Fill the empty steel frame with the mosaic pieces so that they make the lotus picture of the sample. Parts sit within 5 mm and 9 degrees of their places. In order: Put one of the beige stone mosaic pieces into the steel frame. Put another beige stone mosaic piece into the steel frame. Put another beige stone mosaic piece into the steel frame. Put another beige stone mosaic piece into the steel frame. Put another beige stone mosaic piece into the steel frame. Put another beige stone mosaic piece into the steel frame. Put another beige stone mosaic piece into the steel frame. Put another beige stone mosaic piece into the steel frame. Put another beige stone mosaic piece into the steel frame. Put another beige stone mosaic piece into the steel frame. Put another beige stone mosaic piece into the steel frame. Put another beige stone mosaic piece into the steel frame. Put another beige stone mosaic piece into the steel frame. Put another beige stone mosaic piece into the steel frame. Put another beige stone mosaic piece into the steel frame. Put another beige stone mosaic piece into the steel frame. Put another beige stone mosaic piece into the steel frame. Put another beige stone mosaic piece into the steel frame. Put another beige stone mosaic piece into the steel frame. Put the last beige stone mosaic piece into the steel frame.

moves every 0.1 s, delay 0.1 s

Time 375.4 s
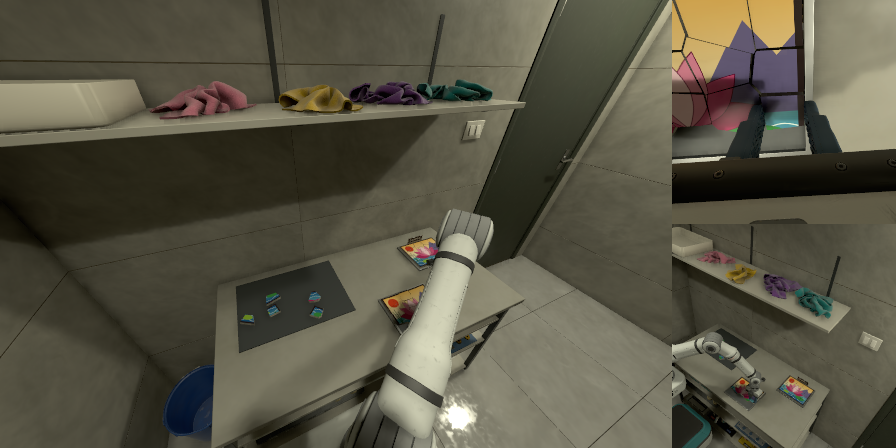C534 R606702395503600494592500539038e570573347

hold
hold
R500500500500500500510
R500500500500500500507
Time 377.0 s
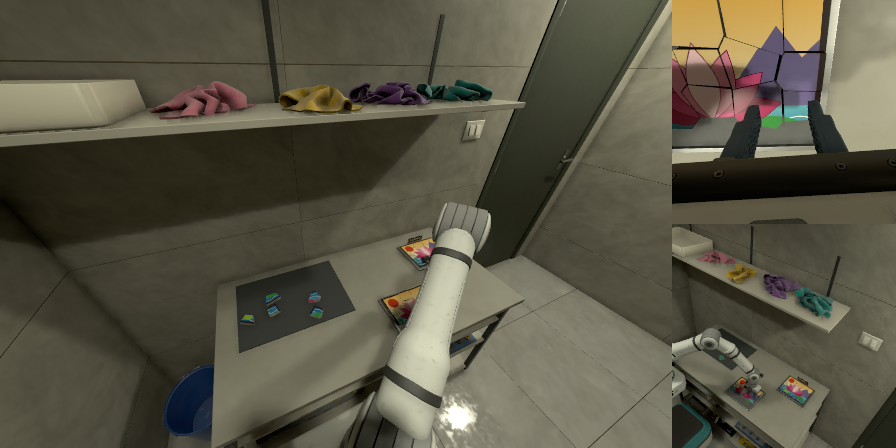C534 R599696395504600494589499546045e567568346

R438496497500481501500
R436499498500480501500
R436500498500480501500
R436500497500480501500
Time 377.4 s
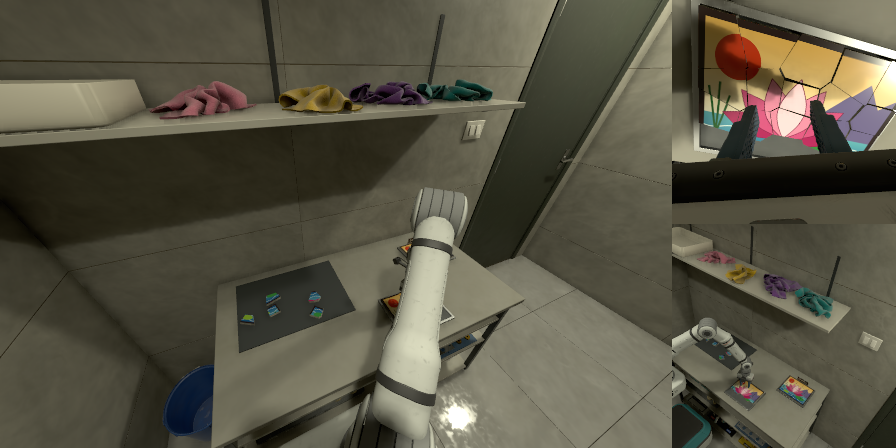C534 R573695394504600496572499569049e553560346

R436500497500480501500
R437500498501480501500
R436500498501480501500
R436500498500480501500
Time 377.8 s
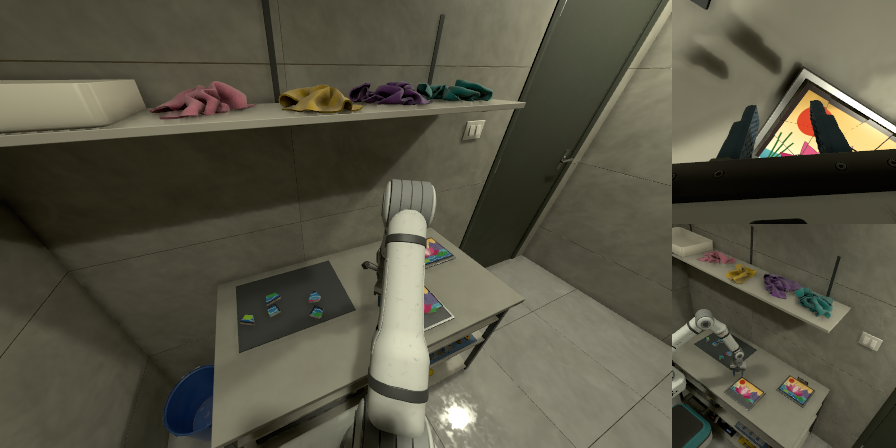C534 R546695393505600498548499588049e537555348

R436500498500480501500
R436500497500480502500
R436500497500480502500
R436500498500480501500
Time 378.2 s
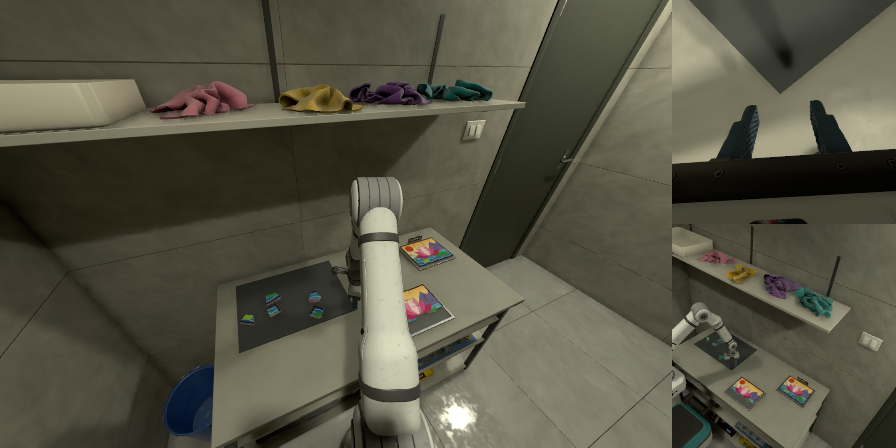C534 R518695392504600500520499598049e520554348

R436500498500480501500
R436499498500480502500
R436499497499480502500
R436500497499480501500
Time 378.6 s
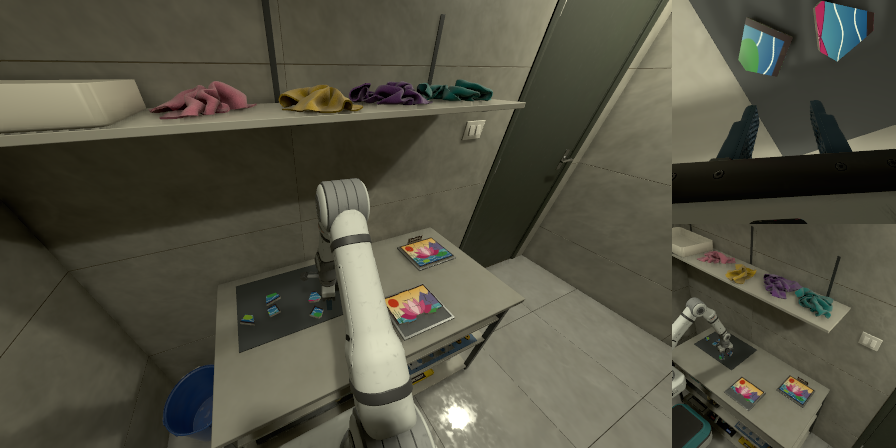C534 R491695392502600501490500600049e504554346

R436500497500480501500
R436500498500480501500
R437500497500480501500
R437500497499480501500
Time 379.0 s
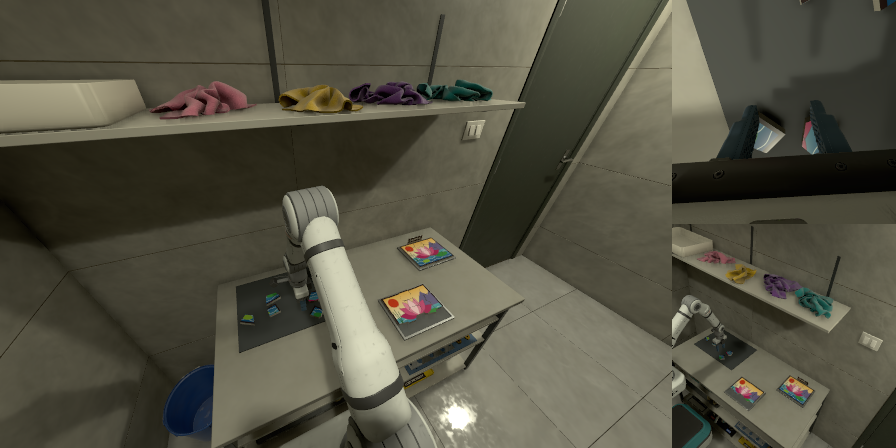C534 R464695391502600501461500592049e488558344

R441499498499481502500
R448500498500484502500
R465500498500489501500
R481500499500494500500
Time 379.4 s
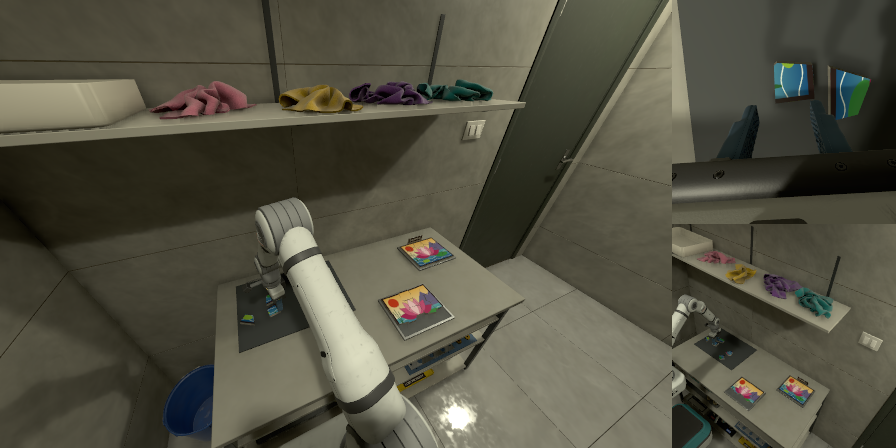C534 R440695390500600500439500579049e475563341

R493500500
hold
R500500500500500501500
hold
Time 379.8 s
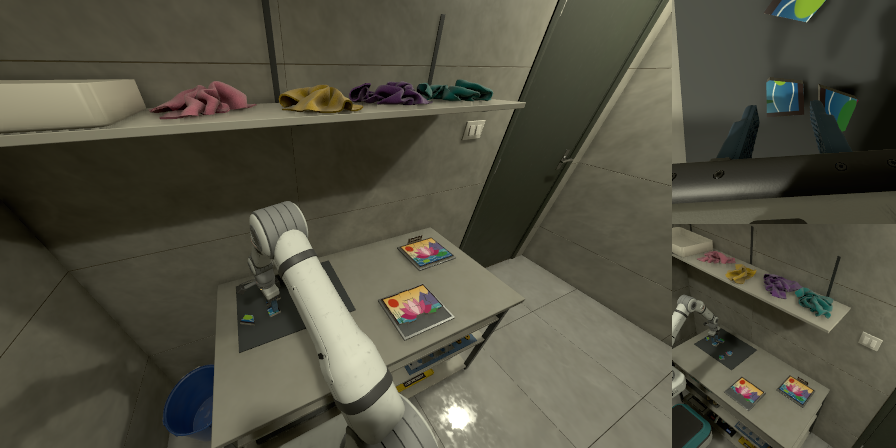C534 R437695389500600500436500577049e472565340

hold
R501503500
R501508501
R500513501
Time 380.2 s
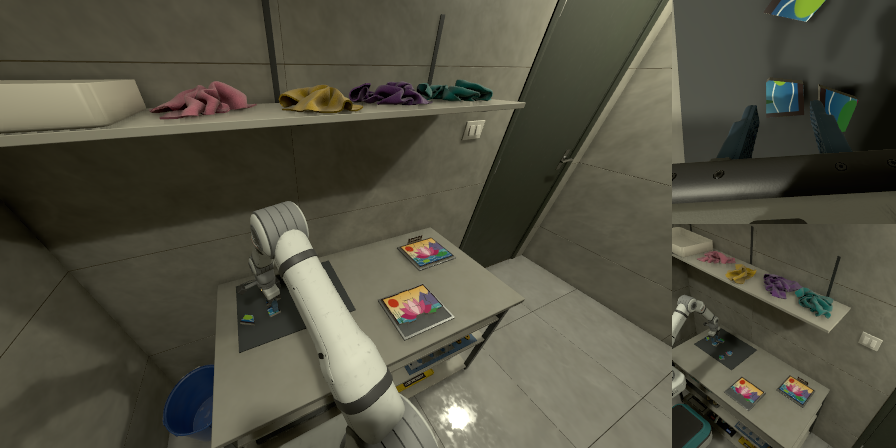C534 R437696390500600500436500577049e472565340

R500516501
R500514500
R500510500
R500505500
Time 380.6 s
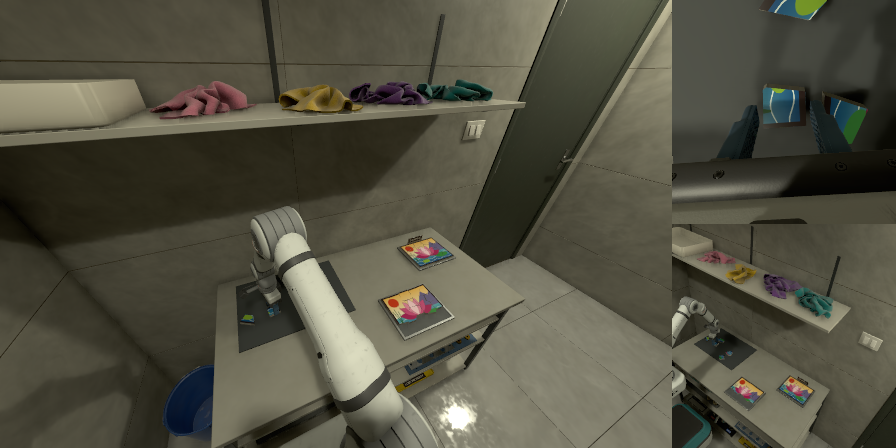C534 R437702390500600500436500577049e471569342

R500503499
hold
hold
R500500500500500500490
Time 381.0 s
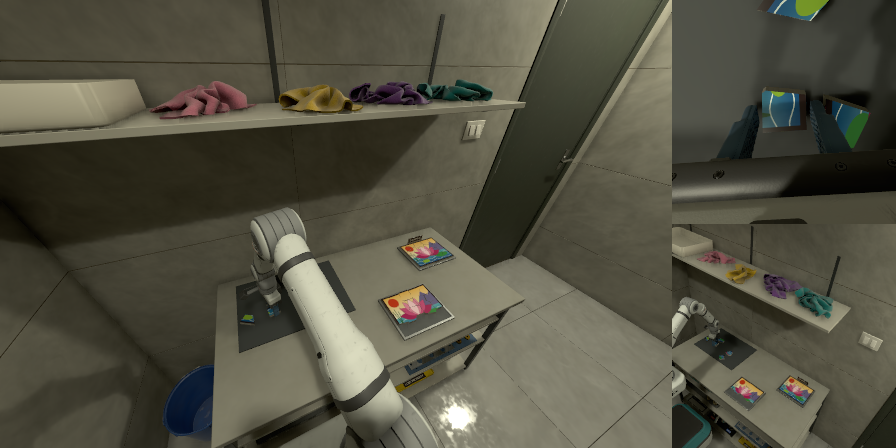C534 R437703390500600500436500577049e471570343

hold
hold
hold
hold
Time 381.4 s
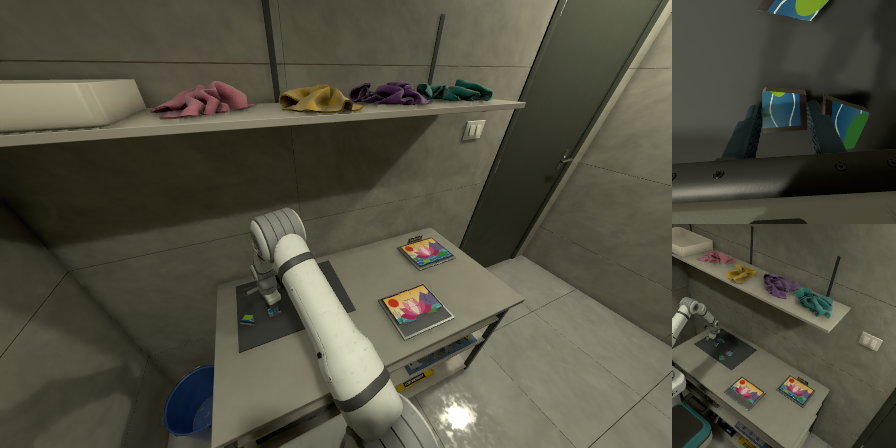C534 R437703390500600500436500577043e471570343

hold
R500499500500500500495
hold
hold
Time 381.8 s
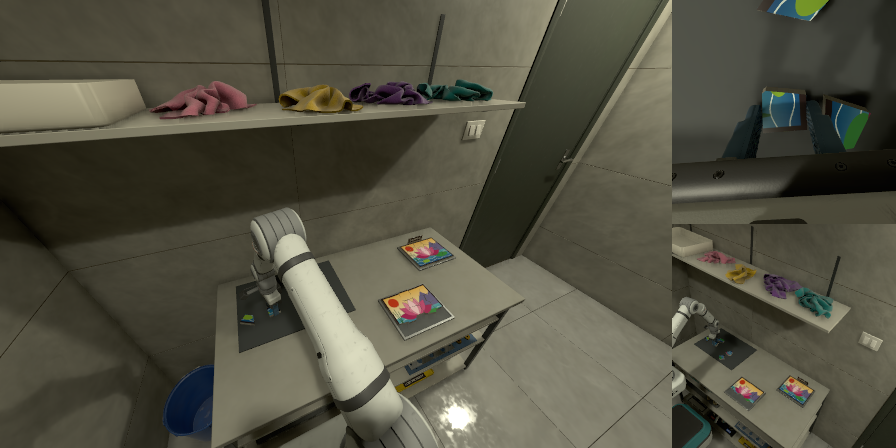C534 R437703390500600500436500577042e471570343

hold
R500496500
R501492500
R507485498500497500500
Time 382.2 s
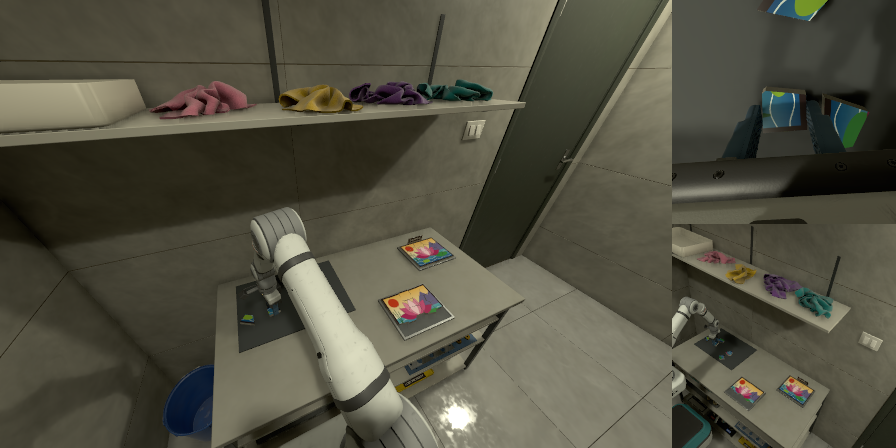C534 R437702390500600500436500577042e471570343

R515480497500491500500
R530482496500481500500
R545489493500472500500
R555495491500467500500
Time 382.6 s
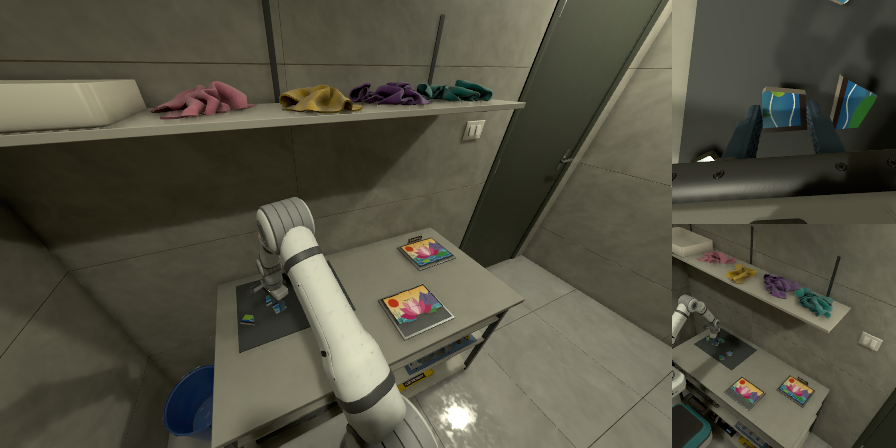C534 R446696388500600500422500563042e476563341

R559498490500464499500
R561500490500462499500
R561500491500462499500
R561499491500462499500
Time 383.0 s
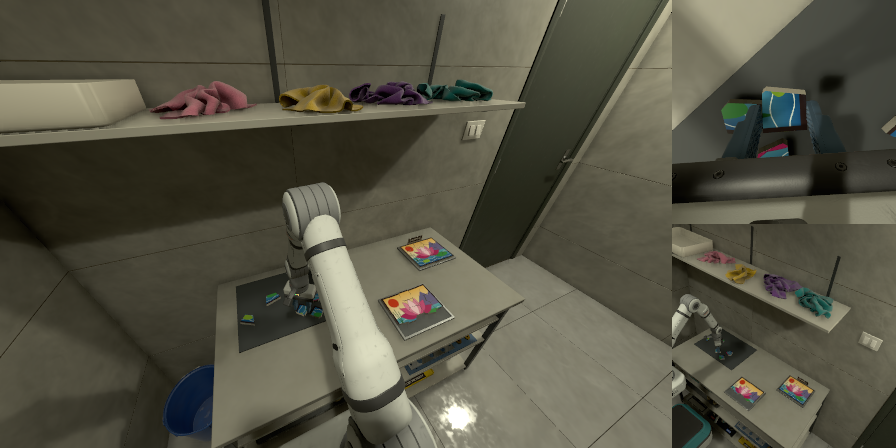C534 R471695384499600500401499514042e489555341

R561500490500461499500
R561500490500461499500
R561500490500462499500
R561500491500462499500
